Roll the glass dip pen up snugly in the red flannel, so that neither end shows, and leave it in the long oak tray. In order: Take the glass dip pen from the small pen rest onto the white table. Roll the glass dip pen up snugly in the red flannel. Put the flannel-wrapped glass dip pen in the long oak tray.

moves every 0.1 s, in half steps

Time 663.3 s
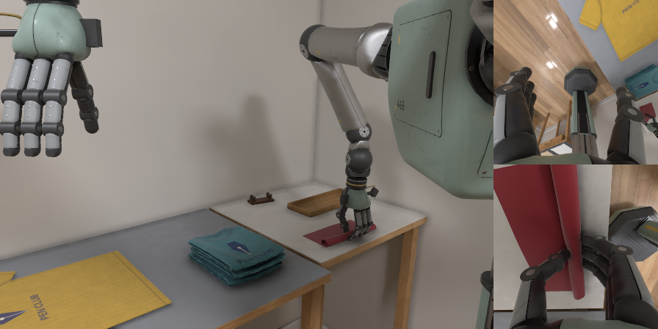C514 R581625538498600503559504419016t500483644i523516646m500516646r477516646e549486538 L444521372500600500503500600126t500576645i523426647m500426647r477426647e510440333

R505498495i500499500
Rr500499500
R503498496
R503498496
Rt500501500
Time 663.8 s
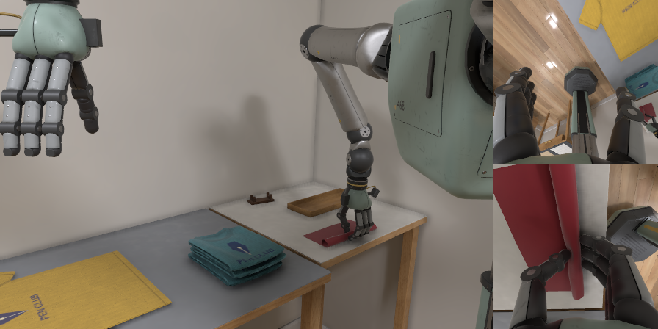C514 R581625537498600503559504419015t500483644i523515646m500516646r477516646e550486538 L444521372500600500503500600126t500576645i523426647m500426647r477426647e510440333

hold
hold
Rm500499500r500499500
Rt500499500m500500501r500500501
Rt500495501i500505501m500504501r500505501
R500498500t500490501i500509501m500509501r500509501
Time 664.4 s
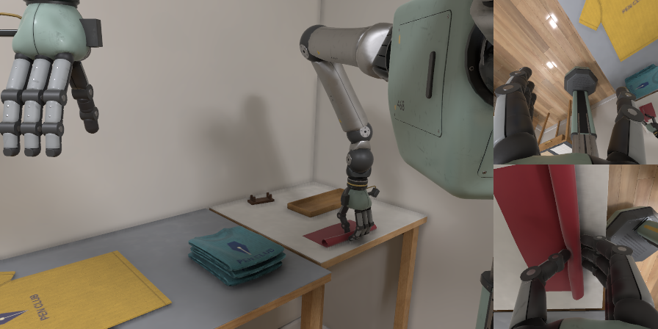C514 R581625537498600503559504419018t500482645i523517646m500518647r477518647e550486538 L444521372500600500503500600126t500576645i523426647m500426647r477426647e510440333

Rt500489500i500510500m500510500r500510500
Rt500492500i500507500
hold
Rm500501500
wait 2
R500498500
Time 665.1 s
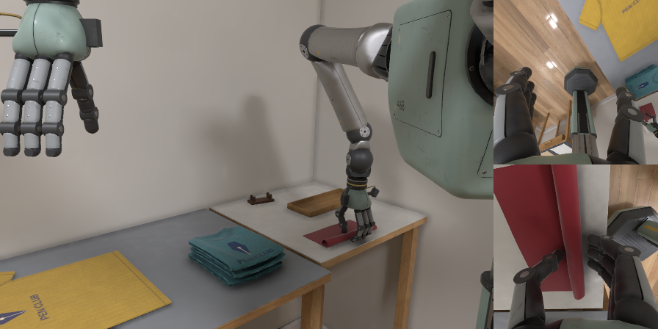C514 R581625537498600503559504419036t500472645i523526647m500526647r477526647e550486538 L444521372500600500503500600126t500576645i523426647m500426647r477426647e510440333

R500496502
R500494502
R500486500505500505500
R500474500511500509500
R502470500519500513500
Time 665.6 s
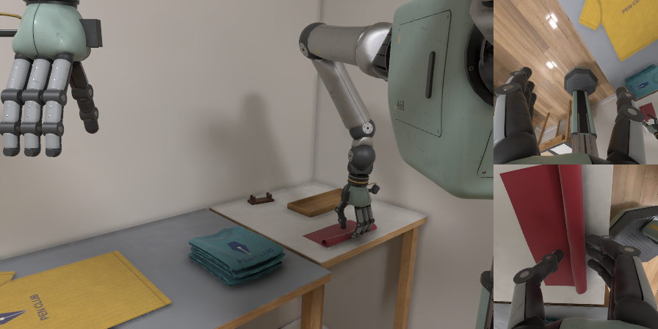C514 R580622538493599509559511420036t500472645i523526647m500526647r477526647e549484538 L444521372500600500503500600126t500576645i523426647m500426647r477426647e510440333

R502474500524498517500
R502480498527498522500
R504488501529500522500
R504492501527500522500
R502494500529500522500
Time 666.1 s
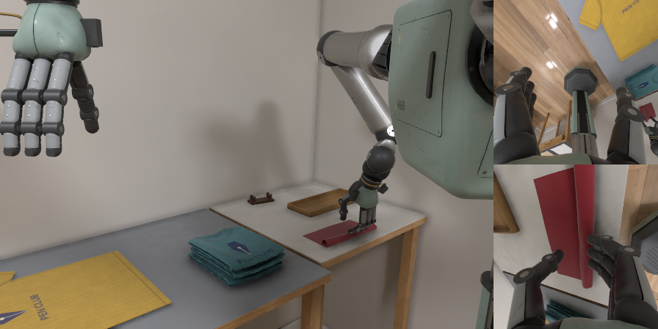C514 R580618539475591533554541427036t500472645i523526647m500526647r477526647e562489542 L445521372500600500503500600126t500576645i523426647m500426647r477426647e510440333

R502494500529500522500
R502494500529498522500
R502494500526498520500
R502494500520500517500
R502496500513500512500
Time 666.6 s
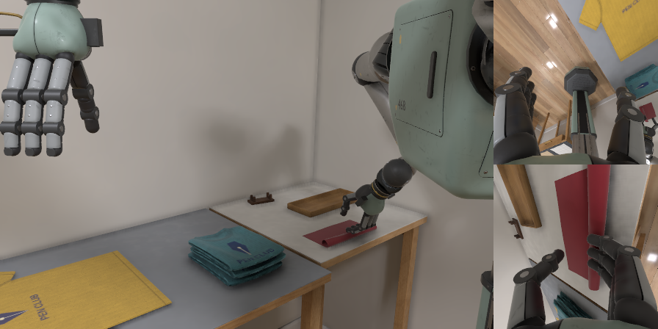C514 R580616541462577551546564438036t500472645i523526647m500526647r477526647e588503544 L445521372500600500503500600126t500576645i523426647m500426647r477426647e510440333

R500498498507500505500
hold
hold
R502498498
hold
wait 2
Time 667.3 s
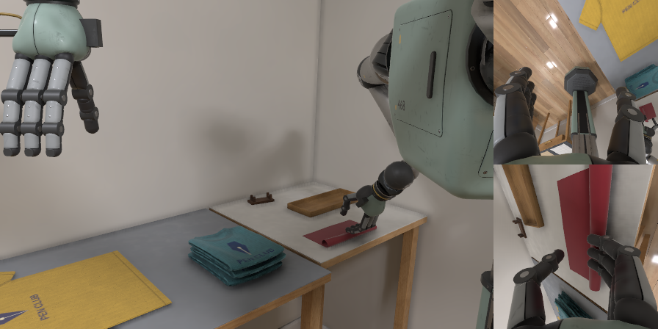C514 R580616541461575553545566440036t500472645i523526647m500526647r477526647e592505544 L445521372500600500503500600126t500576645i523426647m500426647r477426647e510440333

R503506496t500501500i500498500m500498500r500498500
R503514496t500505500i500496500m500495500r500495500
R503514496t500503500i500498500m500498500r500498500
R500512498t500501500m500499500r500499500
R495506507
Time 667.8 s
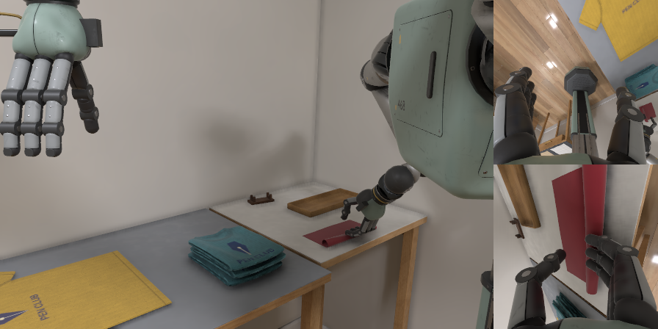C514 R580619540461575553545566440030t500475645i523523647m500523647r477523647e595507543 L445521372500600500503500600126t500576645i523426647m500426647r477426647e510440333

R490502515t500503499i500498499m500498499r500498499
R485500520502500502500t500501500i500499500m500499500r500499500
R485500520504500503500t500501500
R485500520504500503500t500503499i500499500m500498500r500499500
R485498520504500503500i500498500r500499500
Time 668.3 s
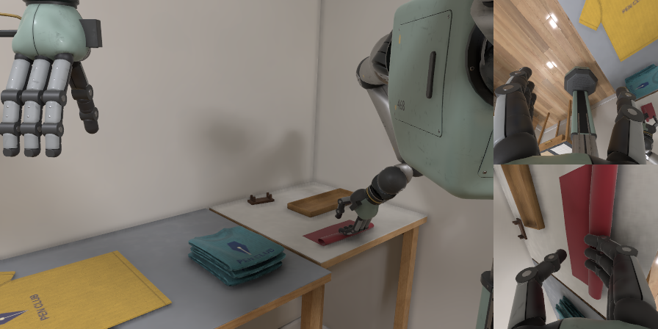C514 R576620546460574554544567441027t500477644i523522646m500521646r477521646e591505544 L444521372500600500503500600126t500576645i523426647m500426647r477426647e510441333

R485498518507500505500t500500501i500501500m500501500r500501500
R486498516509500507500t500499501i500501501r500501501
R485502522507500505500
R482504526504500503500m500502501r500502501
R488492517
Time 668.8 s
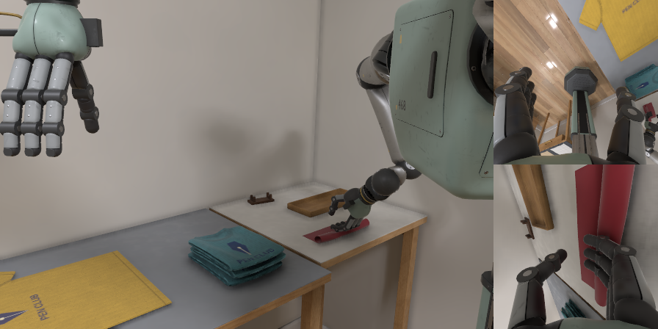C514 R571620552457570557542572444026t500477645i523521647m500521646r477520647e591505544 L445521372500600500503500600126t500576645i523426647m500426647r477426647e510440333

R500476502500500500500
R512474487496500497500
R519480476493500495500
R520490472491500495500m500499500
R517498476493500495500r500499500
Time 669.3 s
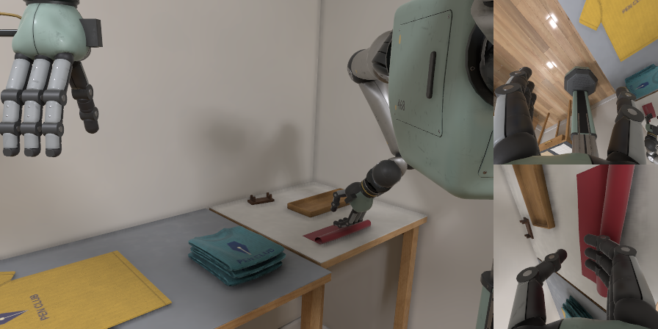C514 R573615549459574554544568441027t500477645i523522647m500522647r477522647e585501545 L445521372500600500503500600126t500576645i523426647m500426647r477426647e510440333

R512502485
R507502493498500498500
hold
hold
hold
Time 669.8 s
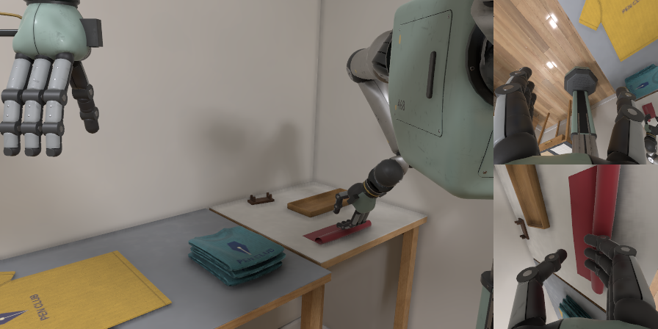C514 R575616547461576552545566440026t500477645i523522647m500521647r477521647e585501545 L444521372500600500503500600126t500576645i523426647m500426647r477426647e510440333

R508506489502500502500
R515514480504500503500
R514514484r500501500
R505510495
R493506507
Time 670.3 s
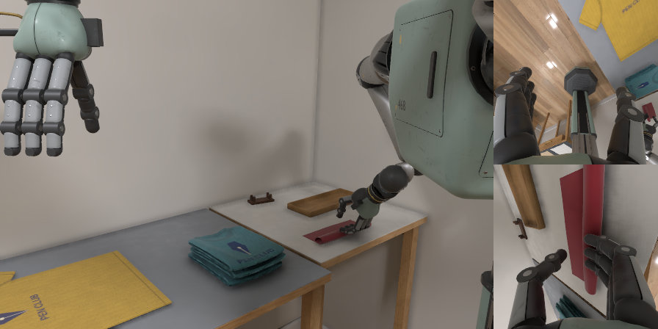C514 R577619545460574554545567441026t500477645i523522647m500521647r477521647e591505544 L445521372500600500503500600126t500576645i523426647m500426647r477426647e510440333

R485502518
R483500522502500502500
R483500522504500503500
R485500522504500503500i500501500m500501500
R485498522504500503500
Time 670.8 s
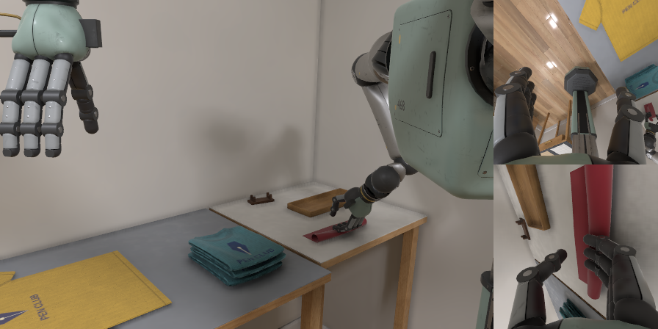C514 R572620551459573555543569442026t500477645i523521647m500520647r477521646e588503544 L444521372500600500503500600126t500576645i523426647m500426647r477426647e510440333

R485498520505500505500
R488496515507500505500
R495488507m500501500
R500480502
R509478489496500497500
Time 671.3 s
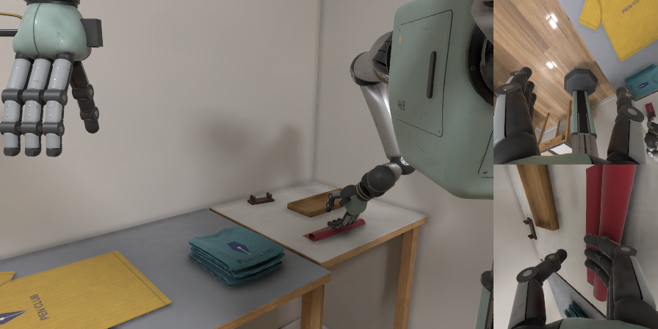C514 R570617554457570557542572444027t500477645i523521647m500522647r477521647e587503544 L445521372500600500503500600126t500576645i523426647m500426647r477426647e510440333

R517484476493500495500
R518494474493500495500
R515502480494500497500
R509502489498500498500
hold
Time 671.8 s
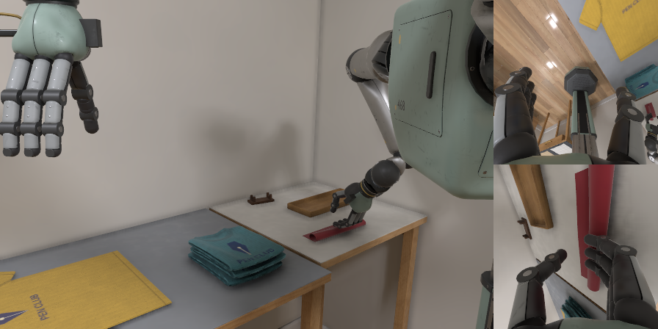C514 R573616550460574554544567441027t500477645i523522647m500522647r477522647e584501545 L445521372500600500503500600126t500576645i523426647m500426647r477426647e510440333

hold
hold
R503504496
R503510496
R504512497
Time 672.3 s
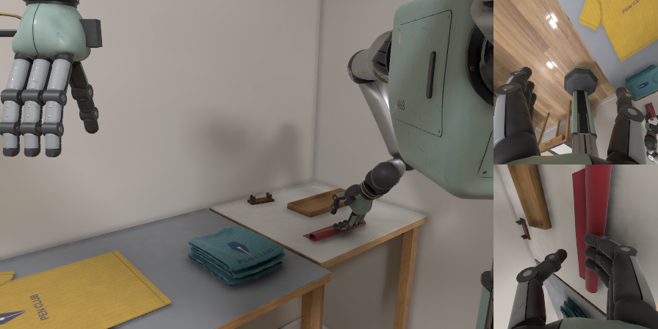C514 R573618549460574554545567441027t500477645i523522647m500522647r477522647e585502545 L444521372500600500503500600126t500576645i523426647m500426647r477426647e510440333

R502510498
R495506507
R487502519
R483498524502500502500
R481498522
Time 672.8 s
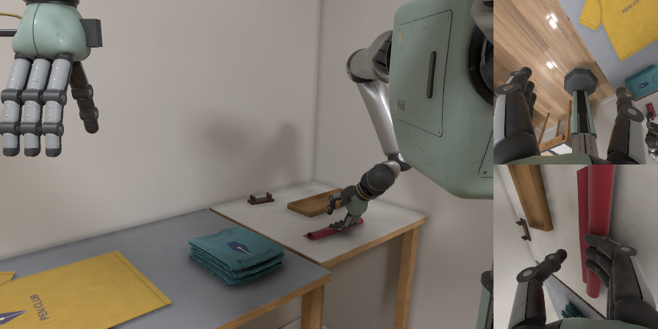C514 R570619553459573554544568441027t500477645i523521647m500521647r477521647e584501545 L444521372500600500503500600126t500576645i523426647m500426647r477426647e510440333

R483498522504500503500
R485498522504500503500
R487500521505500505500
R488498515507500505500
R495488507
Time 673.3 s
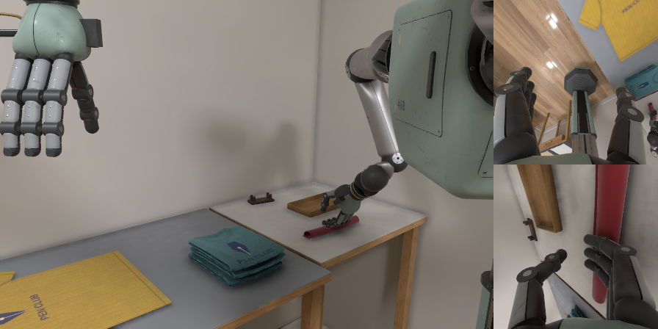C514 R566619559457570557542572444026t500477645i523521647m500521647r477521647e584501545 L445521372500600500503500600126t500576645i523426647m500426647r477426647e510440333

R500478500
R510478487496500497500
R520486474493500495500
R520494474493500495500
R515500482494500497500
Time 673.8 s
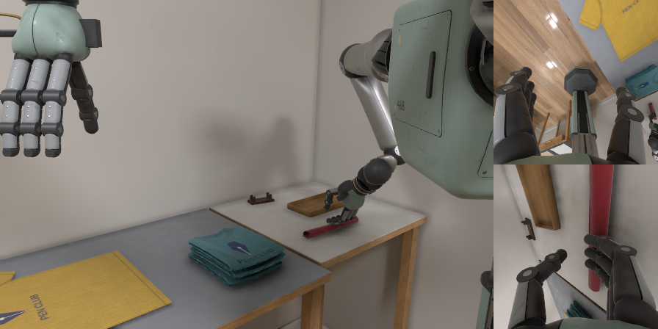C514 R569616555459574554544568441027t500477645i523521647m500521647r477522647e579498545 L444521372500600500503500600126t500576645i523426647m500426647r477426647e510440333

R507502491
R505500495
R503498496
hold
hold
R498504502
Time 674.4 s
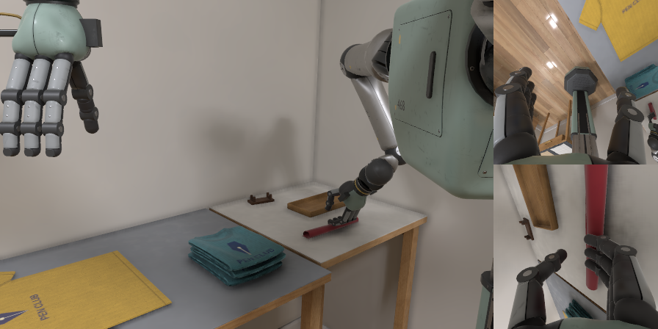C514 R570616554459574554544567441027t500477645i523521647m500522647r477522647e580498545 L444521372500600500503500600126t500576645i523426647m500426647r477426647e510440333

R495508507
R497510506
R500510502500500498500
R495508507
R488502517
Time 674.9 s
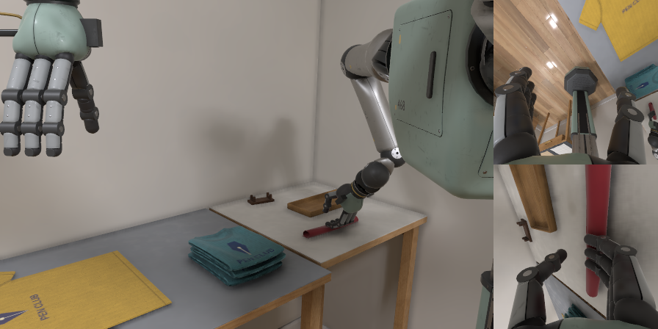C514 R568619557460574554545567441027t500477645i523521647m500521647r477521647e580498545 L445521372500600500503500600126t500576645i523426647m500426647r477426647e510440333

R485498520
R485496518
R490486513
R497476504e486480500
R502480498e494486501
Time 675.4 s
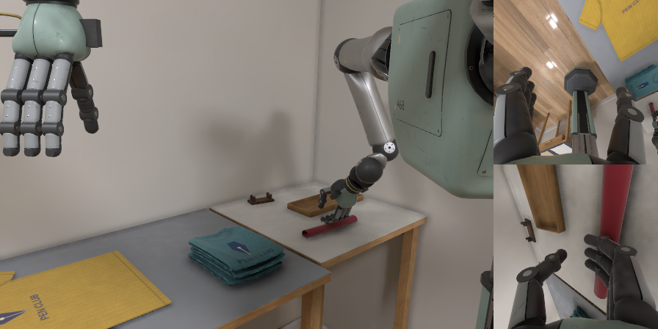C514 R565616560460574554545567441027t500477645i523522647m500522647r477522647e575494545 L444521372500600500503500600126t500576645i523426647m500426647r477426647e510440333

Re494494499
hold
hold
R505494495498500500500t500498500i500502500m500502500r500502500
R508488489493500495500t500495500i500505500m500505500r500505500
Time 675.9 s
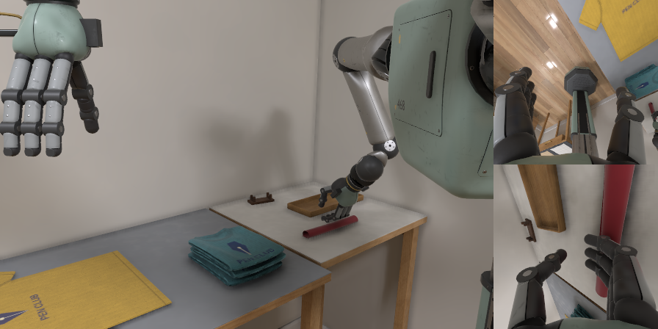C514 R566615560460575553545566440029t500476645i523523647m500523647r477523647e574493544 L445521372500600500503500600126t500576645i523426647m500426647r477426647e510440333

R506488485482498485500t500495500i500505500m500505500r500505500
R502492484471498478500
R502496488463498471500
R501498490460498466500
R501500492458498466500
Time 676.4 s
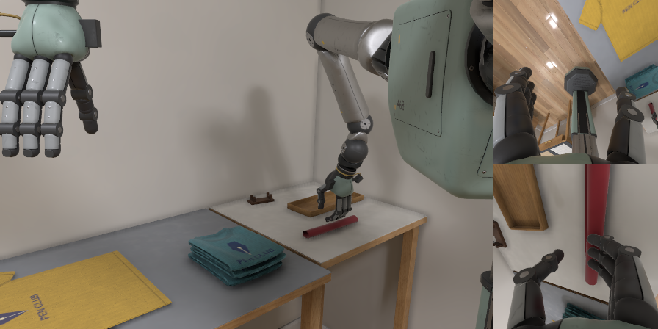C514 R566615556479594526559533426037t500472645i523527647m500527647r477527647e554478538 L444521372500600500503500600126t500576645i523426647m500426647r477426647e510440333

R503500492460498468500
R503500494469500474500
R503498496478500481500
R501498496487500490500
R501498496495500495500
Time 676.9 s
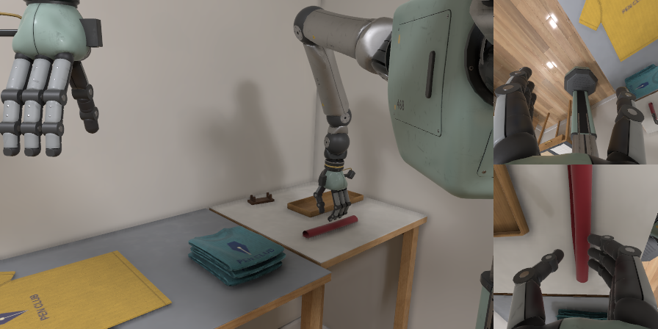C514 R566616554496600505562506422037t500472645i523527647m500527647r477527647e545474533 L444521372500600500503500600126t500576645i523426647m500426647r477426647e510440333

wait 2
R502498498
hold
R502500498t500498500i500502500m500502500r500502500
R508506497498502500500t500497500i500503500m500503500
R515512496i500502500m500502500r500502500
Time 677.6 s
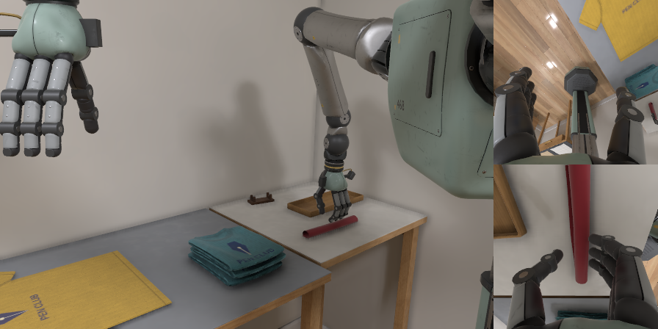C514 R567617554497600504562505422041t500470645i523529647m500529647r477528647e545475534 L444521372500600500503500600126t500576645i523426647m500426647r477426647e510440333

R519520496498504500500
R519526496498506500500
R514526498
R506526497
R502520498
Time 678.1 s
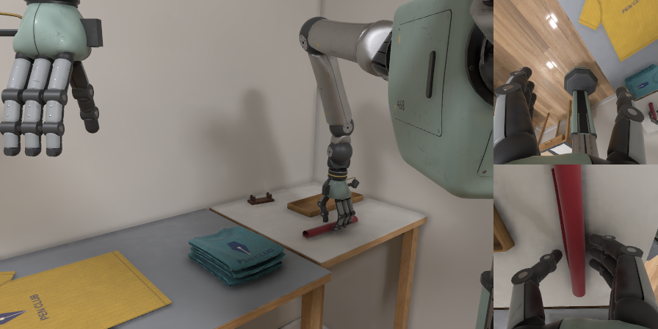C514 R570624554497600503560504420042t500469645i523529647m500529647r477529647e549481537 L445521372500600500503500600126t500576645i523426647m500426647r477426647e510440333

R500512498
R500504498
hold
R502498498
hold
Rt500502500i500498500m500498500r500498500
Rt500505500i500495500m500495500r500495500
Ri500495500m500495500r500495500
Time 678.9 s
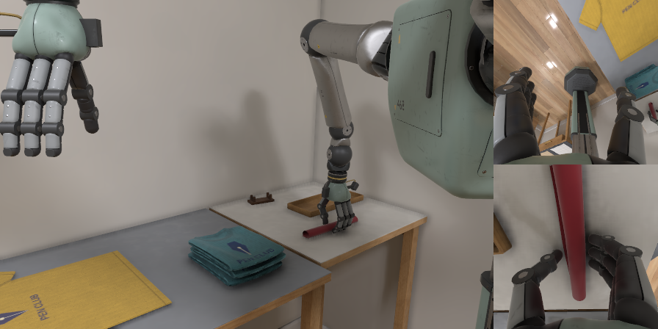C514 R570625554497600503560504420039t500470645i523527647m500527647r477527647e550482538 L444521372500600500503500600126t500576645i523426647m500426647r477426647e510440333

Rt500505500i500495500m500495500r500494500
Rt500505500i500495500m500495500r500494500
Rt500505500i500495500m500495500r500494500
Rt500505500i500495500m500495500r500494500
Rt500505500i500495500m500495500r500494500
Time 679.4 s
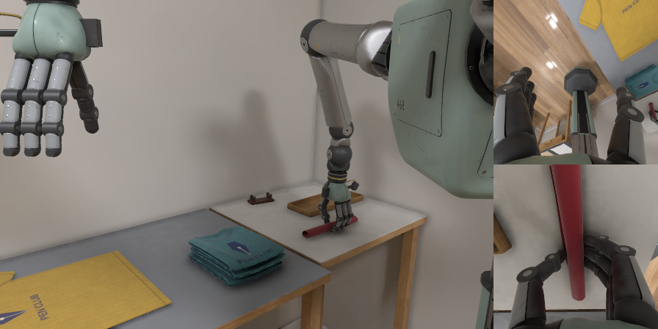C514 R570625554497600503560504420024t500478645i523520647m500520647r477519647e550482538 L444521372500600500503500600126t500576645i523426647m500426647r477426647e510440333

Rt500505500i500495500m500495500r500494500
Rt500505500i500494500m500495500r500494500
Rt500505500i500494500m500495500r500495500
Rt500505500i500494500m500495500
Rt500505500m500496500
